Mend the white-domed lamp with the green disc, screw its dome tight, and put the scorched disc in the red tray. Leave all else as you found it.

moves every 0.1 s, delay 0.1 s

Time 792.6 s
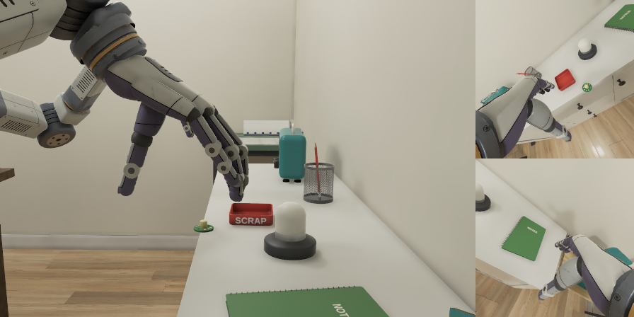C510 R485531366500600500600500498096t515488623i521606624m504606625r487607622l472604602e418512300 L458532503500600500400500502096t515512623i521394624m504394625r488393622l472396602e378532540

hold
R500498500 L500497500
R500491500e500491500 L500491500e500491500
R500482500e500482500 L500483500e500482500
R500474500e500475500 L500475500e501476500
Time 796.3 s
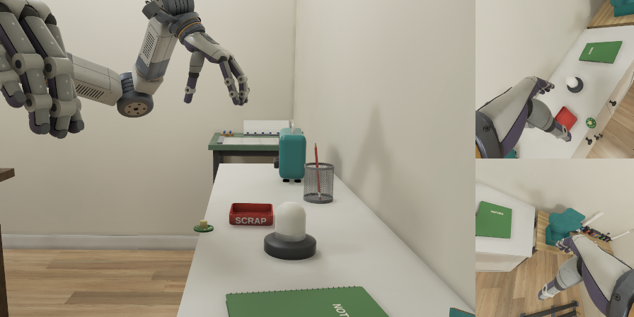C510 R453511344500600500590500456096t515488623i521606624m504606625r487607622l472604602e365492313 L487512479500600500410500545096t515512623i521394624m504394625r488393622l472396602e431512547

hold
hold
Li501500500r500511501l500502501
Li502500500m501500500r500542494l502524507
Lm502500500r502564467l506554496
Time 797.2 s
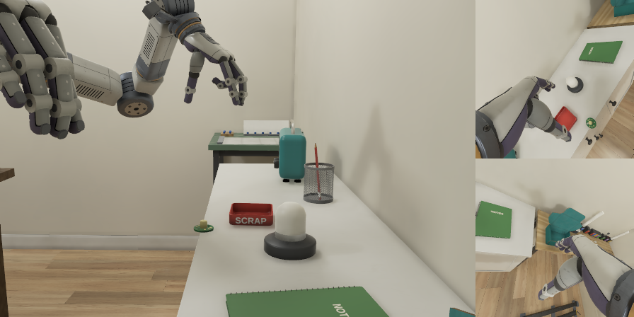C510 R453511344500600500590500456096t515488623i521606624m504606625r487607622l472604602e365492313 L487512479500600500410500545096t515512623i524395624m506394625r490460575l478462578e431512548

Lr500500498l501500497
Rt507504501i500503499m500501500 Lr500500498l501500498
Rt537527501i501509496m500509499r500504499 Ll500500498
Rt558557487i503525486m500522495r499513495l497504497
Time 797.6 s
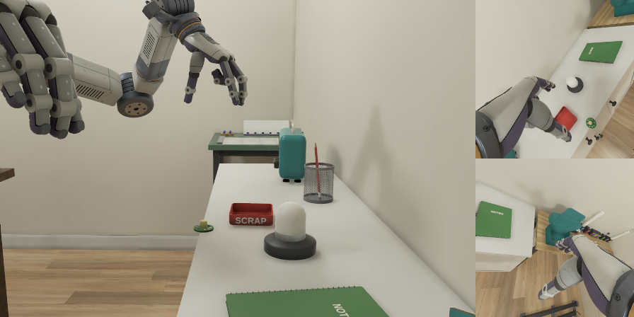C510 R453511344500600500590500456096t516489623i521606624m504606625r487607622l472604602e365492313 L487512479500600500410500545096t515512623i524395624m506394625r490460567l479461563e431512548

Rt551582467i505531479m500539482r496528485l494509493 Ll500500498
Rt512589453i505530475m500536479r495531480l490516486
Rt487564462l491516485
Ri501506493m501510491r498512489l493513486 Ll500500499
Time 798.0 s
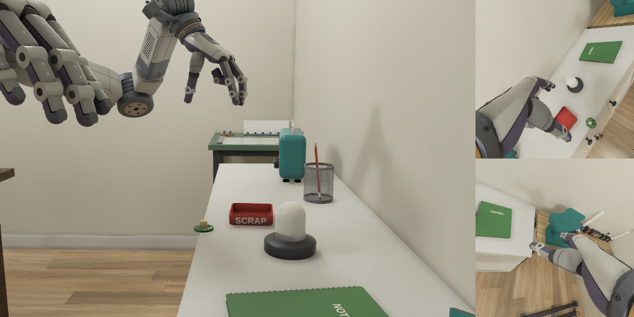C510 R453511344500600500590500456057t580568596i526637605m504644611r484633609l467611598e365492313 L487512479500600500410500545096t515512623i524395624m506394625r490460566l479461561e431512548

Ri500503496l497506493
Rt492504499r500503497l498504495 Lt500499500i500501500m500501500
R502503504500498500500l499502497 L503503498500504500500t500495501i500506501m500505500
R504507510499495499500 L508507494500509500500
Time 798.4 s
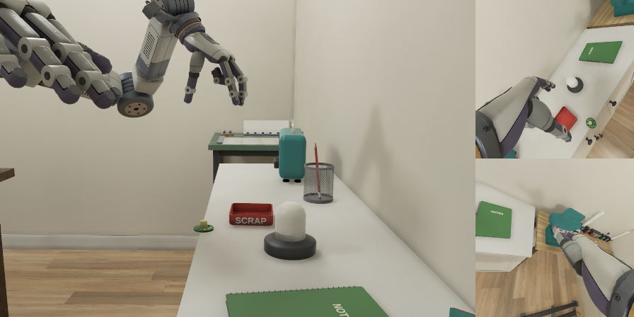C510 R453511344500600500590500456030t559602576i526640601m505654602r482645598l461621588e365492313 L487512479500600500410500545096t515512623i524395624m506394625r490460566l478461560e431512548

R509514520499491499500t499501499l499502497 L517514488500517500500t500495501m500505500
R513521530498488498500 L525520482500525500500t500495501i500503500m500501500
R518527539498486498500 L531526478500530500500t500499500i500501500m500502500
R521531545498485497500 L534529475500532500500
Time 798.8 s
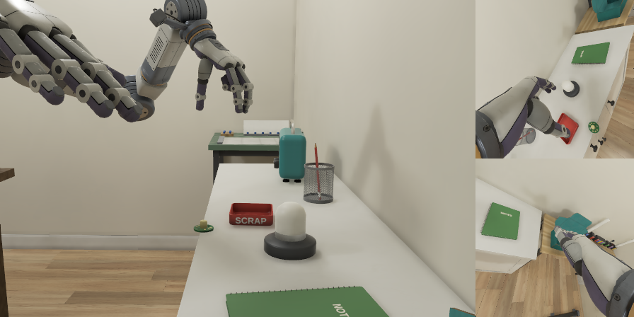C510 R456516351501600498594498465029t556603575i526641601m505654602r482645597l460621588e368494314 L493516475500600500421500562090t515506624i524401625m506399625r490460566l478461560e433515544

R522534548498485498500 L535529474500532499500t500501500i500499500
R522534549498485497500 L536529474499532499500i500499500
R521534549498485497500 L535530475499532499500
R521534548498485497500 L535531476500532499500
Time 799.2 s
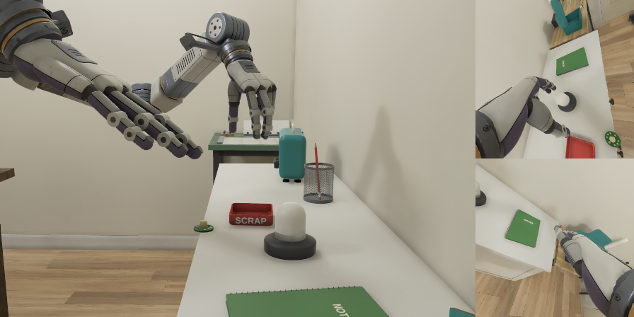C510 R465528369505600496599495485028t555604575i526641601m505654602r482645597l460621588e376500321 L506528465499600500455500589090t515506624i524401625m506400625r490460566l478461560e442520530

R521534549498485498500e522519526 L534531476500532499500
R521533548498485497500e521520528 L532531477500531499500
R521533547499486497500 L526531481500527499500
R521533547498486497500 L520529486500521499500
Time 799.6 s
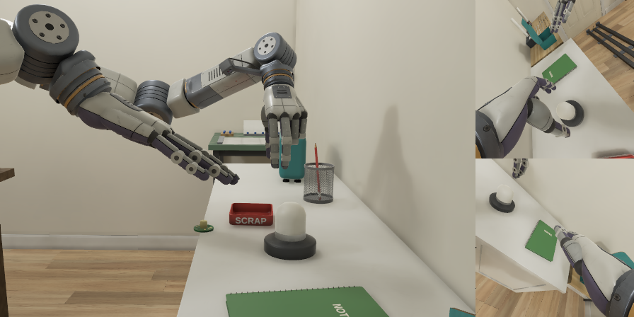C510 R473541388509599494599491506028t555604575i526641601m505654602r482645597l460621588e385507331 L519540455499600500496500600090t515506624i524401625m506400625r490460566l478461560e452517510

R521534548498485497500 L513524492500514499500
R521535549498485497500 L507518497
R520535547498485497500 L502512500
R519534543498485497500 L500507500501500500500
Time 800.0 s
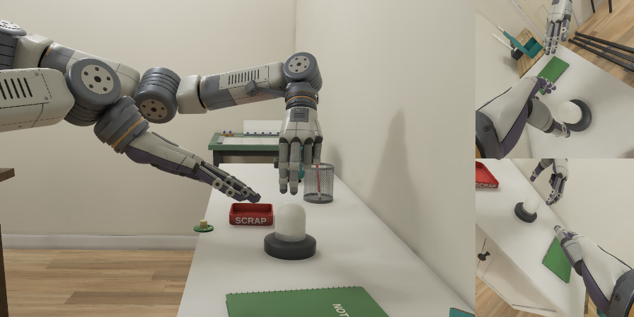C510 R482555406513599494596489526028t555604575i526641601m505654602r482645597l460621588e393513344 L525549451500600499518501598090t515506624i524401625m506400625r490460566l478461560e457511497

R515532534499486497500e514502528 L500504500
R511531525499489498500
R508524514499494498500
R504518507500497499500
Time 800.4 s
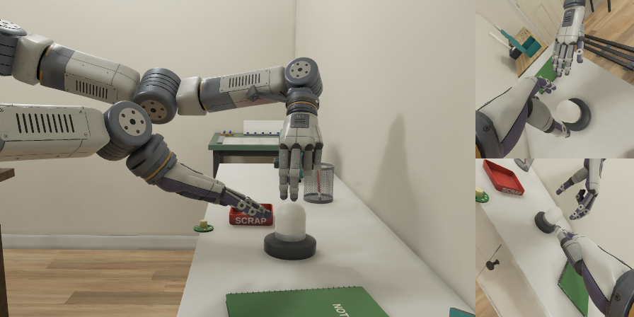C510 R488566420517598494590487542028t555604575i526641601m505654602r482645597l460621588e399515356 L525551451500600500518500598090t515506624i524401625m506400625r490460566l478461560e456511496

R502511502
R500506500
R500503500
hold
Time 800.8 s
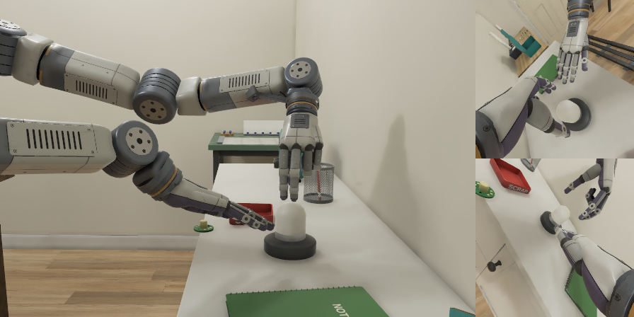C510 R490573423518598495588486546028t555604575i526641601m505654602r482645597l460621588e399517358 L525551451500600500518500598090t515506624i524401625m506400625r490460566l478461560e456511496

hold
hold
R505502506 L500505500t500488500i500512500m500512500
R510504512 L500510501t500492501i500505501m500504500l501499499
R516508520 L500515501t500497500i500503500m500503500l501500500
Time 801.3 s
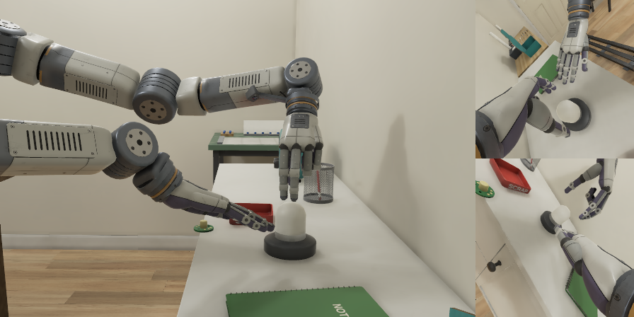C510 R490573423518598495588486545028t555604575i526641601m505654602r482645597l460621588e399517359 L525552451500600500518500598086t515504625i524403626m506403625r490460566l478461560e456511496

R519511523 L501515501t500498500i500503500m500504500
R516514520 L501516500t500499499i500502499m500505500
R510516513 L500515500i500503500
R504516505 L500517500t500498500i500503500m500502500
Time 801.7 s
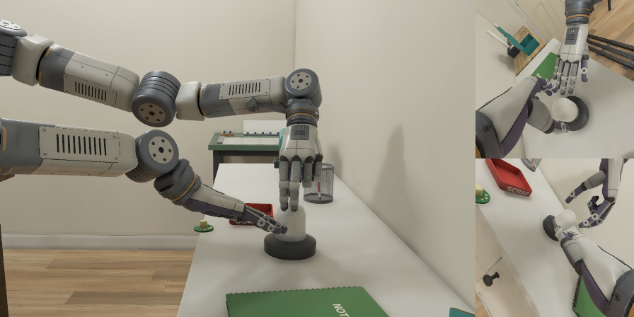C510 R496577430518598495588486546028t555604575i526641601m505654602r482645597l460621588e403517372 L525557451500600500518500598074t515498625i524409626m506409625r490460566l479461560e456513495

R501514502500500500500 L500517499t500493500i500505500m500504499l500500499
R500514499 L500515500t501481500i499510500m500510499r500499498l500500498
R500515500 L500511500t500496500i500501500m500502500r500499500l500499500
R500516499i501502497 L500507501t500504500i500497500m501497501l500500501
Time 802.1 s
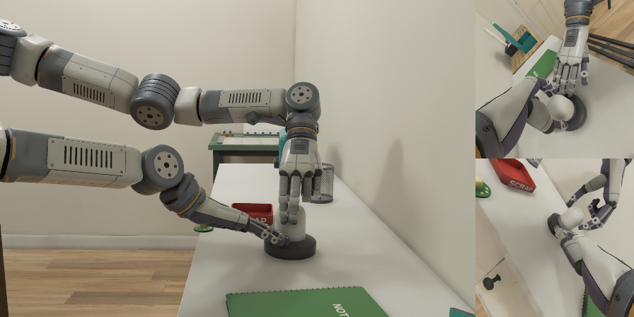C510 R498583432518598495588486546029t555604575i526641600m505654602r482645597l460621588e403519377 L525564451500600500518500598060t515490625i524415625m506415625r490460566l479461559e456515494

R500519498i502501498m500499501 L501505499499500500500t500509500r500500501l500500501
R500521498i502501498
R500521498i503497503 L503504500m500499500
R500519499i503496503 L503503501
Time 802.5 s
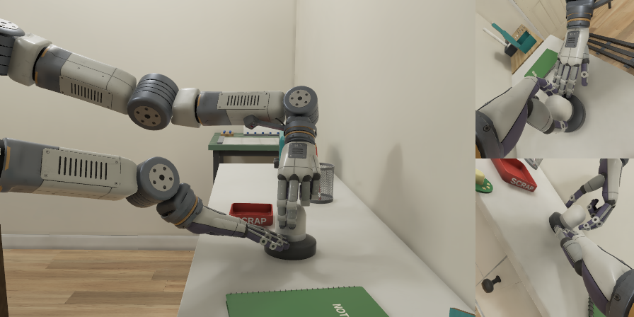C510 R498586432522597497587481545033t555604575i525646594m504657597r482645597l460621588e402522377 L525565451500600500518500598066t515494625i524412626m507412626r490460566l479461560e455515493

Ri504496504 Lt500500499
Ri505495504m501494507
hold
R500513499i505495504m502491511
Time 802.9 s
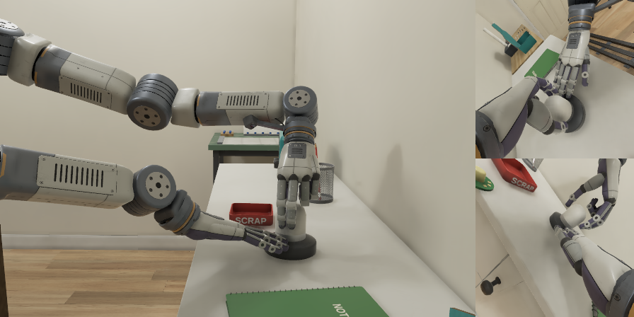C510 R498588432525597499586478545034t555604575i525648592m503659595r482645597l460621587e401524376 L525565451500600500518500598067t515494624i524412626m507412626r490460566l479461560e455515493

Ri505493507m502489513
Ri505490510m502488514 L503503501
Ri505492509m502487515 L504504501
Ri505493509m502487515 L506505502
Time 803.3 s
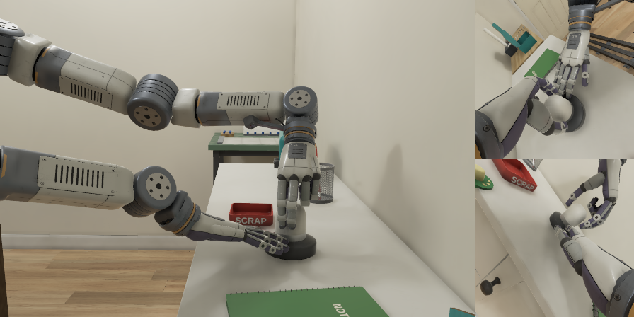C510 R498588432525597499587478545034t555604575i526647590m504659595r482645597l460621587e401524377 L525565451500600500518500598067t515494624i524412626m507412626r490460566l479461560e455515493

Ri505493509m502487515
Ri505492510m502486516
Rm502485516 L503504500
Ri505491510m502487515l500502497
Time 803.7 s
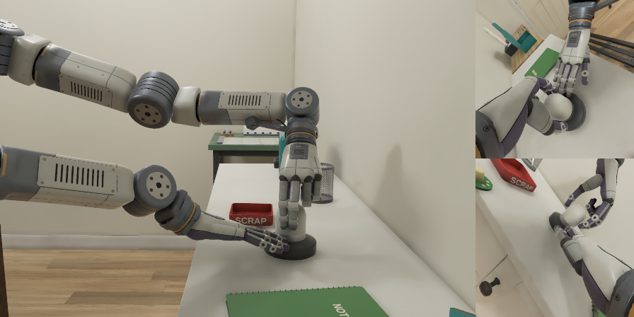C510 R498587432525597499587478545033t555604575i526646592m504658596r482645597l460621587e401523376 L525566452500600500518500598067t515494624i524412626m507412626r490460566l479461560e456514492

Ri505491510m502485516
Ri505491510 L503503500500499500500t500486501i500511500m500512500
Ri505491511m502483517 L503503500500498500500
Ri505491511 L503503501500496501500i500511500m500511500
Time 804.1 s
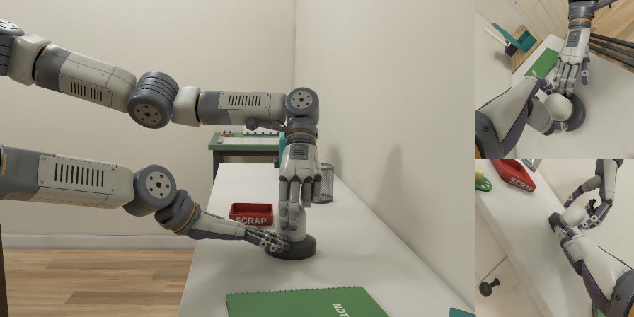C510 R498587432526597500586477545032t555604575i527645593m504657598r482645597l460621587e401523376 L525566451501600500517500598063t515492624i524414626m506414626r490460566l479461560e456514492

Ri505490511m501483517 L504503501500494501500t500497500i500498500m500500499
Rm501482517 L504503501500488501500t502485498i499503500m500505498r500500498l500499498
Ri505491509m501482517 L504503501500479500500t503474495i499508499m499511497r500500497l501500497
Ri505490510m501482517 L503503501500467500500t504473494i499511498m499513496l501500497
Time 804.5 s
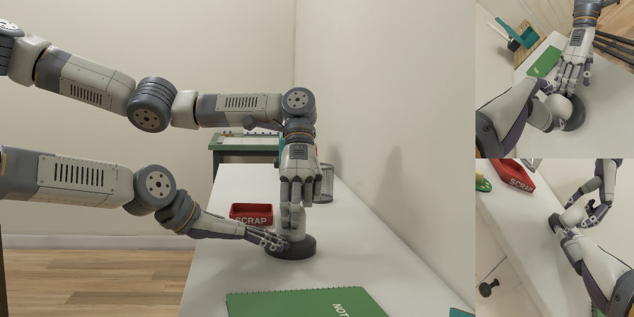C510 R499587433526597500586477545031t555604575i527645595m504655599r482645597l461621587e401523376 L525566451500600500509500600053t514487625i524419626m507419626r490460566l479461559e454517496

Rm502482517 L503503501500455500500t506470493i498515497m499517496r500500497l501499497
Rm502481517 L503503500499448500500t507471493i498516497m499518495r500500497l501500498
Ri506490510m502481518 L503503500499446500500t507471493m499518496l500500498
L503503500499446501500r500500497l500500498
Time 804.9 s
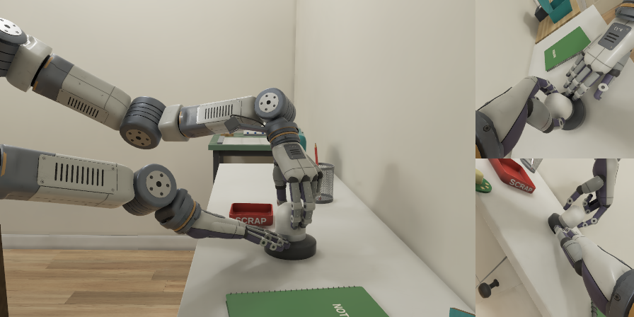C510 R499587433526597500586477545031t555604575i527644596m504655600r482645597l461621587e401523376 L525566452501600501465499594050t513485624i524420625m506419625r490460562l479460556e446529509

Ri505489510m502481518 L503503500499446501500
Rm502480518 L503503499499444500500m500516496r500499497l500499498
Ri505490510 L502503499500444500500
Ri505489511 L503503499500444500500
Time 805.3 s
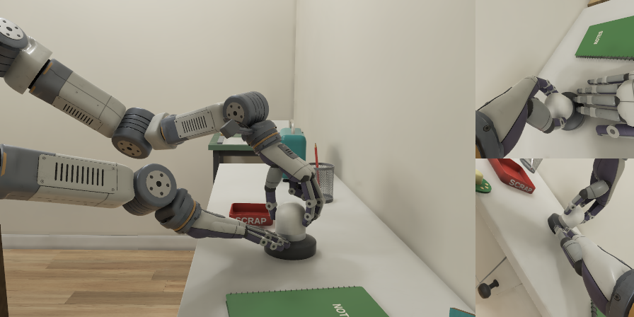C510 R499586433526596500586477545030t555604575i527644596m504654601r482645597l461621587e401523376 L526566452500600500412500547050t516485624i524420625m506420625r490460559l479460554e441535512

L503503500500444500500r499499498l500499498
Ri505490510 L503502500500444500500
L503503500500443501500
Rm502480517 L504502500500444501500t502470493r500498499e514485445
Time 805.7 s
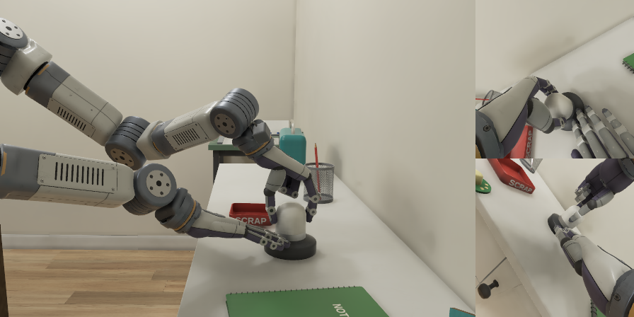C510 R499586433526596500586476545030t555604575i527643597m504654601r482645597l460621587e401523376 L525566452501600499403501474050t516485624i524420625m506420625r490459557l478459552e442539497

L504502500501444501500e515476444
L503502500501447501500e516469446
L503502500501452501500t503470493i498514498m500514497
L503502500501458501500
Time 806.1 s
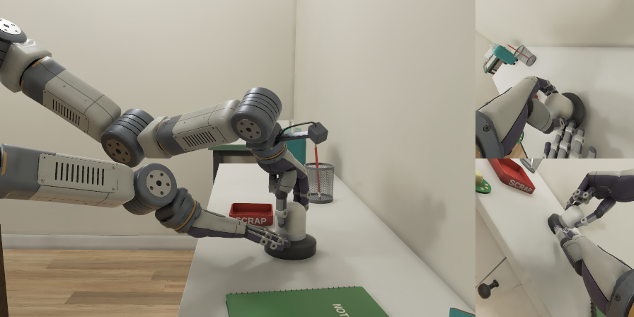C510 R499586433526597500586477545030t555604575i527643597m504654602r482645597l460621587e401523376 L526566451501600499454499411050t515486624i524421625m506421625r490457556l478459551e447531477

L503502500501469501500
L502502500501483502500t504471494i499513498m500513497
hold
Rm502480518
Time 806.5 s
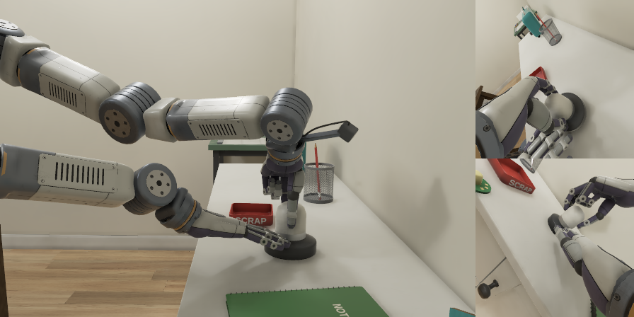C510 R499586433526597500586477545030t555604575i527643597m504654602r482645597l460621587e401523376 L526566451501600500495500400050t515486624i523420625m506421625r490457556l478459551e450518464

L503503501
Ri505490509
hold
L503503501500500500500t502478496i499510499m500510498
L503503501500501500500t501493500i500503500m500504500
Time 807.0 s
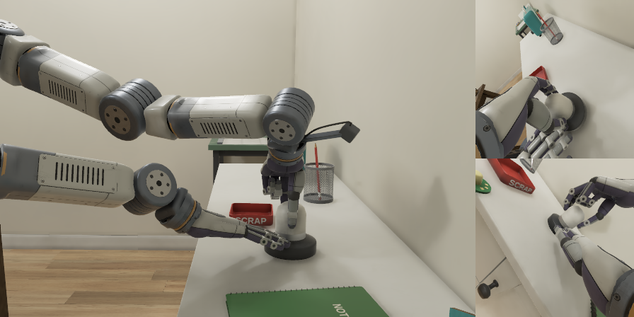C510 R499586433526596500586477545030t555604575i527643597m504654602r482645597l460621587e401523376 L525566451500600500496500400050t516486624i524420625m506421625r490457556l478459551e451517463

L503503501500503500500t500501500i500499500m500499500
Rm502479517 L503503500501504501500t500503500i500497500m500497500
L503503500500506501500t500504500i500495500m500495500
L504503500500518500500t499509500i500490500m500490500r500502504l500501504
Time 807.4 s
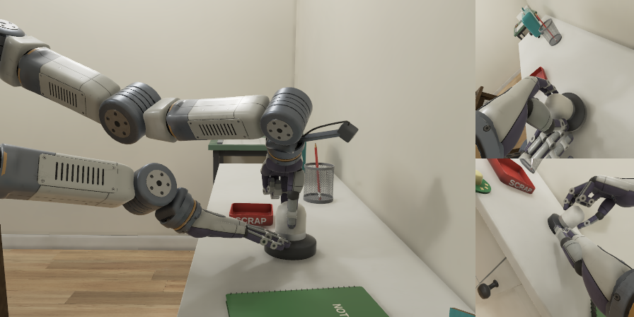C510 R499586433526596500586477545029t555604575i527643597m504654602r482645597l460622587e401523376 L525566452500600500493500400055t516489625i524419625m506419625r490457556l478459551e450519464

L503504501500532500500t499507500i500494500m500493500l500501503
Rm501479518 L502504501500542500500t499504500m500496500r500502507l501502506
L503503501500550501500t500499500r500500504l500501503e487533552
L503503501500556501500r500500502l500500503
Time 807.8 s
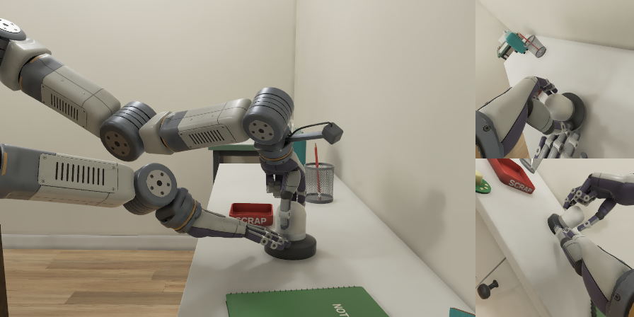C510 R499586433526596500586477545029t555604575i527643597m504653602r482645597l460622587e401523376 L526566451501600500458500409070t515496625i524411625m506411625r490459560l478460554e447531475

Rm502479518 L503503500500560500500r500500502l500500502
Ri505491510 L503503500499560500500r500500502
L503503500499560500500l501500502e491501554
Ri505491509 L504503501499560501500r500500502
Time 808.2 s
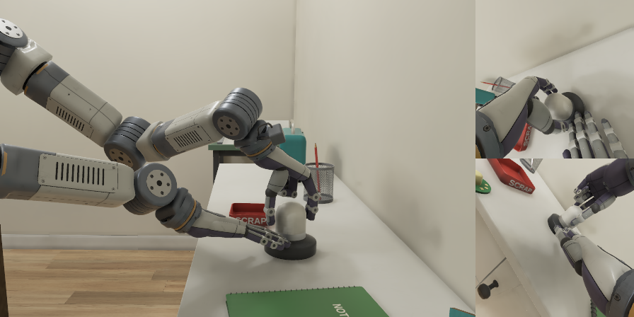C510 R499586433526596500586477545029t555604575i527643597m504653602r482645597l460622587e401523376 L525566451500600501406500465068t515495625i524411625m506411626r490459564l478461558e442539496

Ri505489511 L504503501499559501500l501500501
Ri505488511 L504502501499559501500
Ri505490510 L504502500499557500500r500501501
Ri505489510 L505501501498555500500e513479505
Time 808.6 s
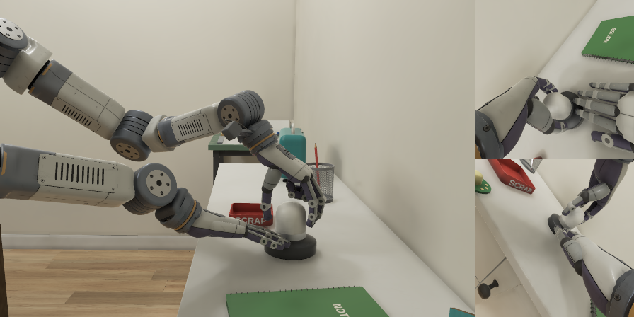C510 R499586433526596500586477545029t555604575i527643597m504653602r482645597l460622587e401523376 L525566451500600501406499534068t515495625i524411625m506411626r490459565l479461559e441535512

Ri505490509 L505502501498554501500
Rm502480518 L506501501498554501500
Ri505492507 L505503499499549501500
L505503499499542500500
